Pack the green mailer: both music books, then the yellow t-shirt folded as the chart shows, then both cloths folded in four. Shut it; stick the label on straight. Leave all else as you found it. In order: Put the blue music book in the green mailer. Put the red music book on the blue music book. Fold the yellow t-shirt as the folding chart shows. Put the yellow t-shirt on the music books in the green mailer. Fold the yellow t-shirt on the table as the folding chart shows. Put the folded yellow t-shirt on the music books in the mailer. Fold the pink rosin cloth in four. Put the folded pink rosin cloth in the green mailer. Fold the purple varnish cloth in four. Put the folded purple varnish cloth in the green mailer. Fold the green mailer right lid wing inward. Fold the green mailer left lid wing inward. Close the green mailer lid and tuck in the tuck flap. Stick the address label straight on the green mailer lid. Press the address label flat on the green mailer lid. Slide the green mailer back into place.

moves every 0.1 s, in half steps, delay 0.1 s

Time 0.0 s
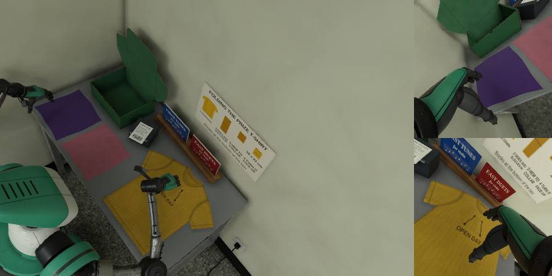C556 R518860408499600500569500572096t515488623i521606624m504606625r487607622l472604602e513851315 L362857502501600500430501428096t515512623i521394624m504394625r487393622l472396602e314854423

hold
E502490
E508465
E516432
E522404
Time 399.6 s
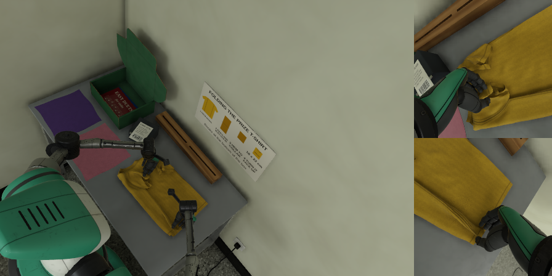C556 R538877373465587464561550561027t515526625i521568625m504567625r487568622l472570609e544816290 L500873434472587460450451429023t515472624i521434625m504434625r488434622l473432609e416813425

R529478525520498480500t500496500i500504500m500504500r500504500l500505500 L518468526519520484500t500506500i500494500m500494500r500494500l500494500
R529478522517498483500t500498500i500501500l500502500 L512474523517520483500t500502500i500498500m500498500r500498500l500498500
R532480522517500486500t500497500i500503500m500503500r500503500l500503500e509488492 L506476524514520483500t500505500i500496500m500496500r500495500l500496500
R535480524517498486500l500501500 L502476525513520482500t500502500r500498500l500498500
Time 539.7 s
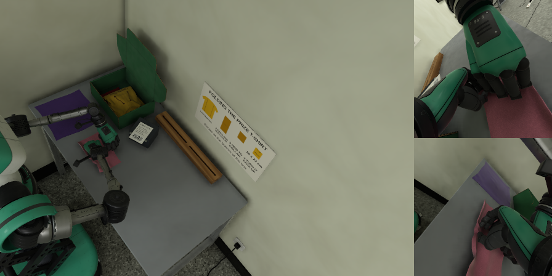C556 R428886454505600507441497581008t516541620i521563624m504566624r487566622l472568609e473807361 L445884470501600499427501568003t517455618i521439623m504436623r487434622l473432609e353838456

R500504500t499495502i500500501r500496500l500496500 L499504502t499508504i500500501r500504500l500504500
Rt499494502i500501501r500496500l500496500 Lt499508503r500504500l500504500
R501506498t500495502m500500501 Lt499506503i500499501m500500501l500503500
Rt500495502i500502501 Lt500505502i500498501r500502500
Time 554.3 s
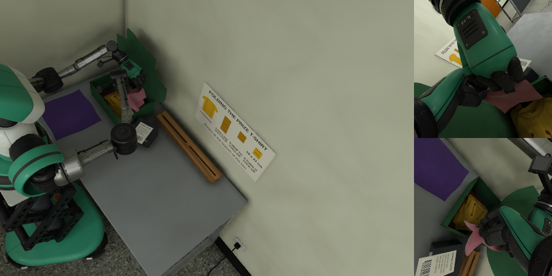C556 R458832513536593495449524582000t516548620i522559626m504556624r488553622l473555609e474776415 L475828528536593496435528570000t514452621i518440627m504445625r487450621l473447609e377818510

R500514500501500498500 L498516499
R500518500 L498518499
R500520500501500498500 L498522499
R500520500501500498500 L498524499
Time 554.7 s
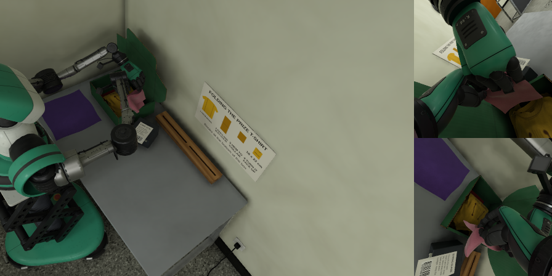C556 R459836513536593495449524583000t516548620i522559626m504556624r488553622l473555609e475777415 L475832528536593496435529570000t514452621i518440627m504445625r487450621l473447609e376820509

R499520502 L498524499
R500520500501500498500t503521489 L498524499
R500520500503500497500 L498522499
R502516501 L498520499
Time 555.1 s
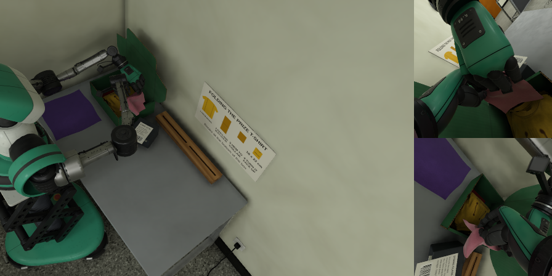C556 R459840513538593497449524583000t516548620i523559626m504556624r488553622l473555609e475779415 L474837528536593496435529570000t514452621i518440627m504445625r487450621l473447609e375822509

R500512500r500499500l500499500 L498514499
R500508500t503521488i497480492 L498510499
L498504499
hold
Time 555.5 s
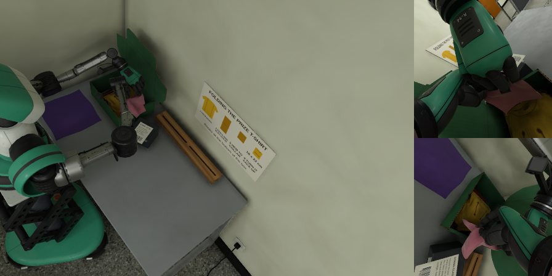C556 R459842513538592497449524583000t515548620i520559626m504556624r488552622l473554609e475780415 L474839528536593496435529570000t514452621i518440627m504445625r487450621l473447609e375823508

hold
hold
Rt505522488
hold
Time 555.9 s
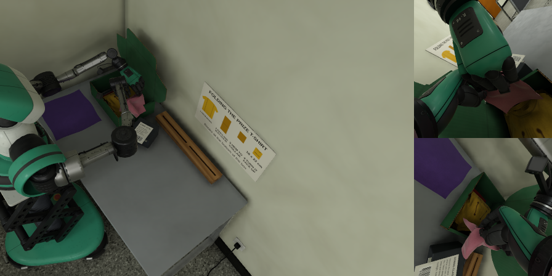C556 R459842513538592497449524583000t514548621i519559626m504556624r488552622l473554609e475780415 L474839528536593496435529570000t514452621i518440627m504445625r487450621l473447609e375823508

Rm501493497
hold
R500502500 L500500500
R499510502 L499510502
R496518502499500502500 L497520503
R495526503 L496528505
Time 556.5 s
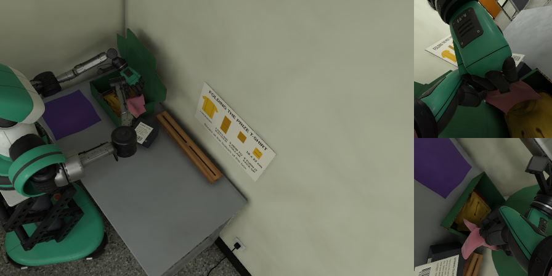C556 R458844514538593497449524583000t514548621i519559626m504556624r488552622l473554609e474781416 L474841528536593496435529570000t514452621i518440627m504445625r487450621l473447609e374823508

R495528506499500502500 L494532508
R488528514 L488534514
R483528520 L480532520
R479526524e480508527 L478526523
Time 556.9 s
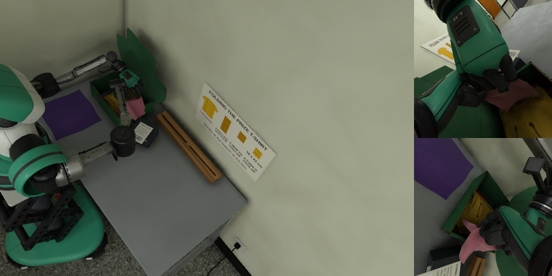C556 R456850516537593496449524583000t514548621i519559626m504556624r488552622l473554609e472785419 L472848531536593496435529570000t514452621i518440627m504445625r487450621l473447609e373825508

R479520524 L478522526502500501500
R478516526503500503500 L478520526
R479518524505498504500 L479516524502500501500
R483514520 L482514519
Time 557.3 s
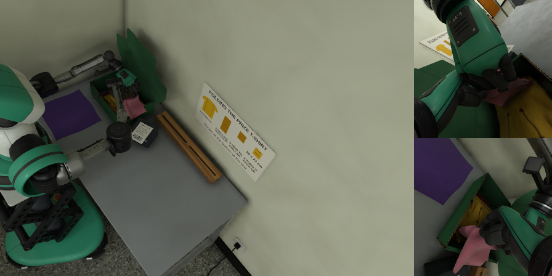C556 R452854522536593497448522583000t514548621i519559626m504556624r488552622l473554609e468787424 L467852536536593496435528570000t514452621i518440627m504445625r487450621l473447609e370825509

R488510514504500501500 L487510515502500501500
R492504506
hold
hold
